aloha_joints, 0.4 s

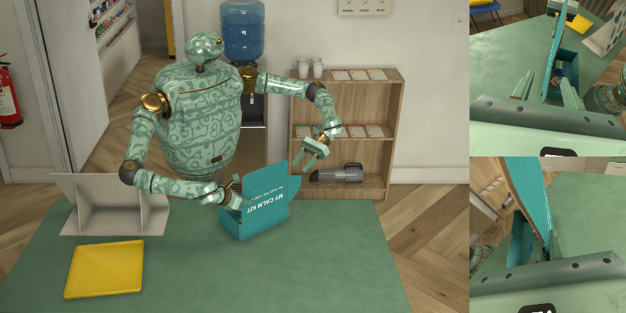R joints 63 45 -70 90 137 -62 -52, 499 -101 953, 0 85 -53, 100 -1 -1, 8. L joints 82 51 -85 89 152 -65 -55, 518 140 1023, 0 -84 -55, -100 0 0, 51. Torso joints 345. Base. Camera 1693 -1036 2002, -70 52 -49, 60 80 -3
[1.432, 0.890, -1.476, 1.546, 2.655, -1.136, -0.966, 0.47, 1.102, 0.793, -1.223, 1.563, 2.385, -1.082, -0.913, 0.07, 0.345, 0.000, 0.000, 0.000]

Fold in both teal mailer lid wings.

[1.218, 0.752, -1.160, 1.234, 2.622, -1.421, -0.973, 0.47, 1.102, 0.793, -1.225, 1.563, 2.383, -1.080, -0.911, 0.04, 0.345, 0.000, 0.000, 0.000]
